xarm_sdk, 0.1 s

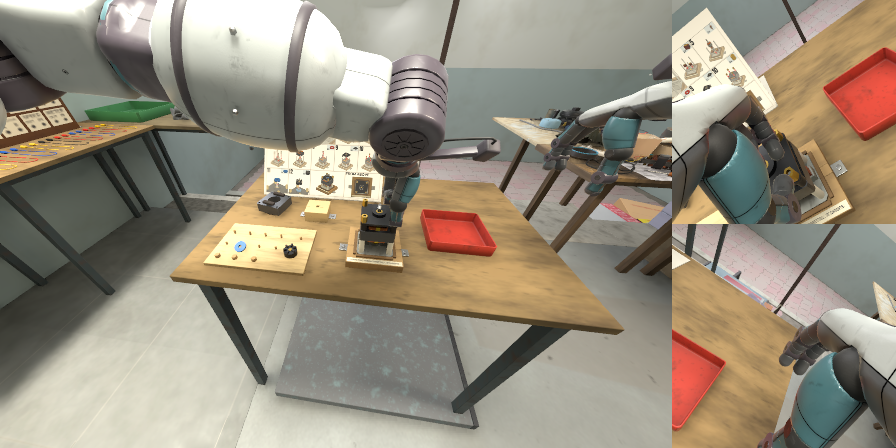R 726 -449 220, -1 0 -100, 100 -5 -1, 90, tips 22 3 153, 34 113 155, 9 113 154. L 662 -87 140, 0 0 -100, -100 9 0, 9, tips 25 -37 133, 26 -79 135, 8 -54 92. Base. Head 4 38. Camera 265 7 419, 79 6 -61, 7 -100 0
right.set_servo_cartesian([726.5, -448.7, 219.8, -179.5, 0.1, 87.0])
right.set_gripper_position(641)
right.move_thumb(21.6, 2.9, 153.3)
right.move_index(33.9, 113.2, 154.7)
right.move_middle(9.4, 112.9, 154.3)
left.set_servo_cartesian([661.9, -86.7, 140.3, 179.9, -0.1, -95.3])
left.set_gripper_position(67)
left.move_thumb(24.5, -37.1, 133.0)
left.move_index(26.0, -79.4, 135.4)
left.move_middle(8.1, -54.2, 92.3)
base.move(0.0, 0.0, 0.0)
head.move(4.3, 37.9)

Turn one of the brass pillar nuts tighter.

right.set_servo_cartesian([726.6, -449.0, 219.4, -179.5, 0.1, 87.0])
right.set_gripper_position(644)
right.move_thumb(21.6, 2.5, 153.2)
right.move_index(33.8, 113.5, 154.7)
right.move_middle(9.4, 113.1, 154.3)
left.set_servo_cartesian([661.7, -86.9, 137.3, 179.9, 0.0, -95.4])
left.set_gripper_position(63)
left.move_thumb(24.7, -36.6, 133.1)
left.move_index(26.1, -79.6, 134.9)
left.move_middle(8.1, -54.1, 92.3)
base.move(-0.1, -0.1, 0.0)
